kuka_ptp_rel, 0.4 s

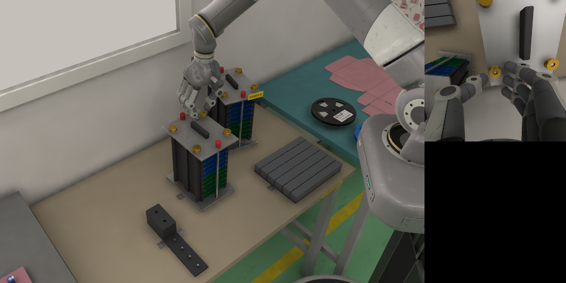R joints 39 53 5 84 -13 50 -87, 585 -360 1029, 5 4 -100, 79 61 7, 29, tips 0 -26 175, 30 25 178, 0 26 178, -30 25 178. Torso joints 973. Base. Camera 419 706 1826, 9 -75 -66, -99 -13 1

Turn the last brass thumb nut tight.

PTP_REL {A1 -0.03, A2 0.27, A3 -0.02, A4 -0.12, A5 0.04, A6 -0.17, A7 0.06}
GRIP(24.9)
SET_thumb({thumb_x 0.0, thumb_y -1.7, thumb_z 1.6})
SET_index({index_x 0.0, index_y -0.4, index_z 0.0})
SET_middle({middle_x 0.0, middle_y -0.4, middle_z 0.0})
SET_ring({ring_x 0.0, ring_y -0.4, ring_z 0.0})
